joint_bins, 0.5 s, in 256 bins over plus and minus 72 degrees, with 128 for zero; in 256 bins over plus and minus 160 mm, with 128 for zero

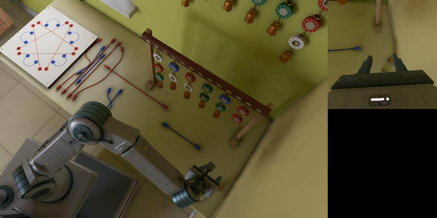R joints 32 45 -56 98 -93 -58 -116, 365 -556 150, 54 -29 -79, -23 -96 19, 58. Torso joints 433. Base. Camera 188 -454 1131, 32 17 -93, 45 -90 -1

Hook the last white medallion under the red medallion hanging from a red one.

131 146 119 108 92 114 147 133 128 128 128 128
